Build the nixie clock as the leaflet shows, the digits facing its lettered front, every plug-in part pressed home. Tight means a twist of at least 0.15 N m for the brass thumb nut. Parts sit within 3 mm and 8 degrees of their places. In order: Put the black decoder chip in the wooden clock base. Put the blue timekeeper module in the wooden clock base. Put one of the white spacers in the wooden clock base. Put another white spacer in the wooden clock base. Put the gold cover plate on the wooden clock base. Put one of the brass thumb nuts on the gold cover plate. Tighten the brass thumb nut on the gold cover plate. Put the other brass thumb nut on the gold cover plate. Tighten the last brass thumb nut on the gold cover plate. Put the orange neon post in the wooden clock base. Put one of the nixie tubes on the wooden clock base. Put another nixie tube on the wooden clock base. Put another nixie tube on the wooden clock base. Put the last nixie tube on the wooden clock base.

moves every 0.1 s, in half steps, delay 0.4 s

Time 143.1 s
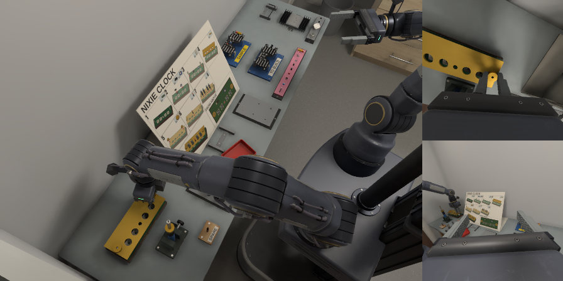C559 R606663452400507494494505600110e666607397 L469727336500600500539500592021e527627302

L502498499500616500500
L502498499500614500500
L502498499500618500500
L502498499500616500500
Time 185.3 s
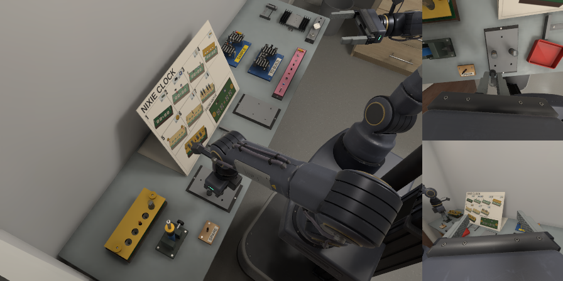C559 R606663452400507494494505600110e666607397 L517710336499600500570500572017e562610288

L384496463499580503500e429528504
L381500462499582503500
L389502465501576502500
L408506472501564502500
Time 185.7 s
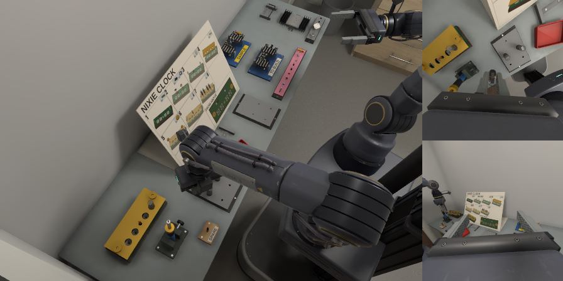C559 R606663452400507494494505600110e666607397 L497703331501600501596499529017e555612289

L427514478499552503500
L449534483499540503500
L466552489500528500500
L483566494500514500500
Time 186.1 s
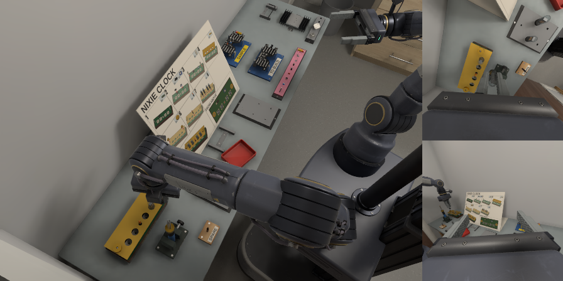C559 R606663452400507494494505600110e666607397 L474703324501600501597500475017e540620289

L497570499501506502500
L503554501
L502532499
L502512499
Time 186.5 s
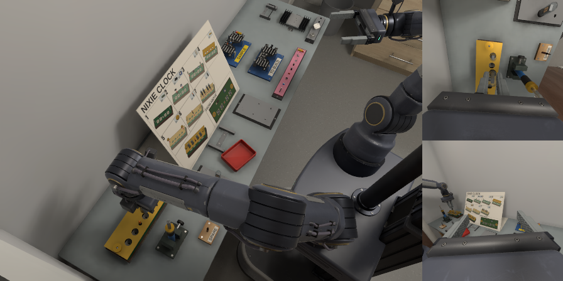C559 R605663452400507494494505600110e666607397 L465714321501600501589499455017e531627290

hold
hold
hold
hold
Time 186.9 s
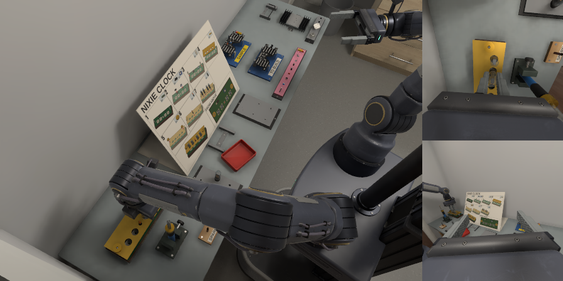C559 R605663452400507494494505600110e666607397 L465722321500600501589500454017e528629289

L503498501
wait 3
L504502500
L504506500
L504510500
L503510498
L502506499
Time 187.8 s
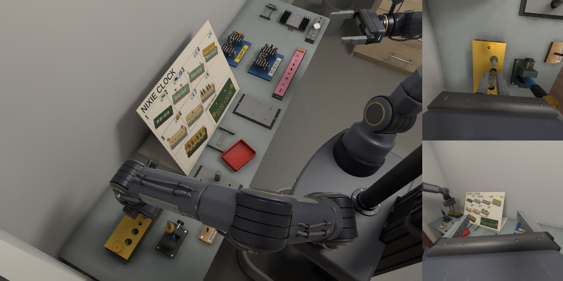C559 R606663452400507494494505600110e666607397 L466723322500600501589500454017e528629290

hold
hold
hold
L502500499498500501500
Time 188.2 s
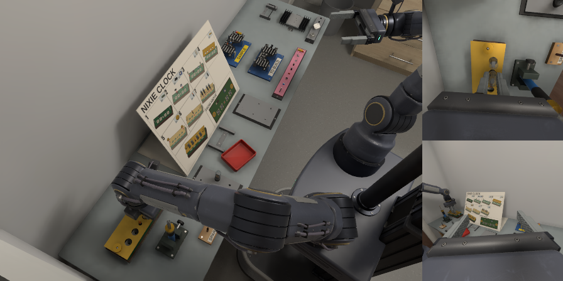C559 R605663452400507494494505600110e666607397 L466725322500600501589500454017e528630290

L502504499
L503506501
L502506499
hold
hold
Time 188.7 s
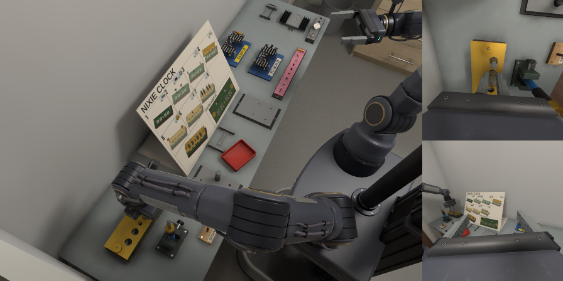C559 R606663452400507494494505600110e666607397 L466725322500600500589500454017e527630290

L502498499
L502494499
L502492499
hold
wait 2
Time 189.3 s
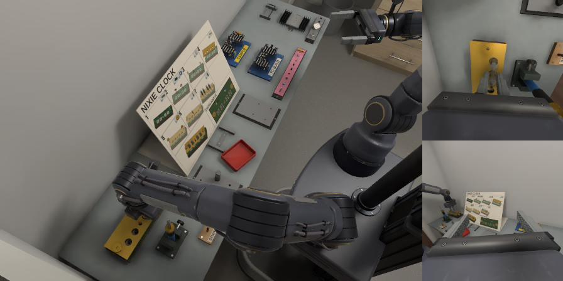C559 R605663452400507494494505600110e666607397 L466725322500600500589500454017e527630290

L502500499
L502504499
L502506499
L502506499
hold
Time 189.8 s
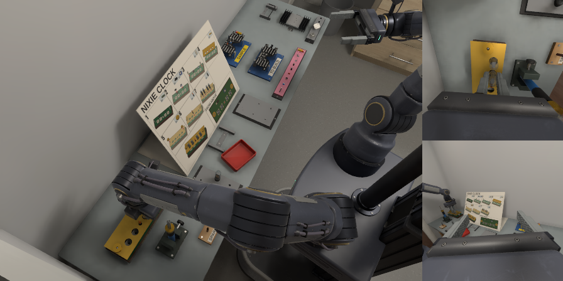C559 R606663452400507494494505600110e666607397 L466725322500600500589500454017e528630290

hold
L502498499
L502492499
L502482499
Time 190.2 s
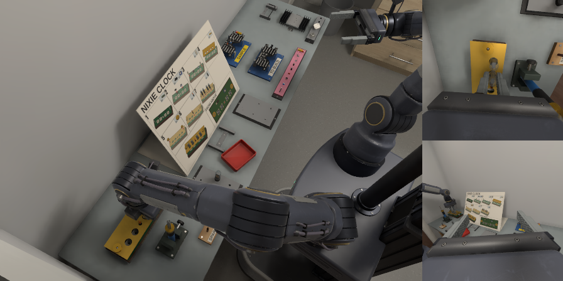C559 R606663452400507494494505600110e666607397 L466726322500600500589500454017e527630290

L502476499
L502484499
L502494499
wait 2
L502502499
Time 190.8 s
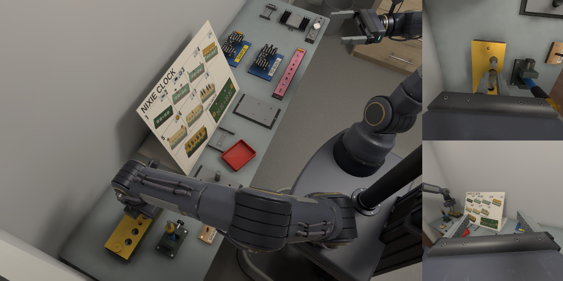C559 R606663452400507494494505600110e666607397 L466722322500600500589500454017e529629290

L502506499
L502510499
L503512501
hold
hold
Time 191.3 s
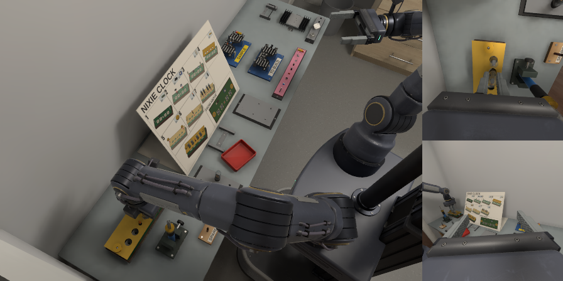C559 R606663452400507494494505600110e666607397 L466723322500600500589500454017e528629290

L502498499
hold
hold
hold
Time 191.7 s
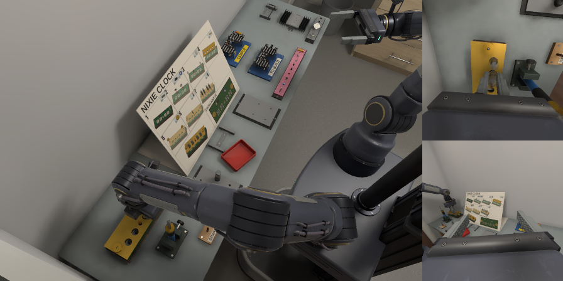C559 R605663452400507494494505600110e666607397 L466725322500600500589500454017e528630290

L502500499
L502502499
L502506499
L502506499
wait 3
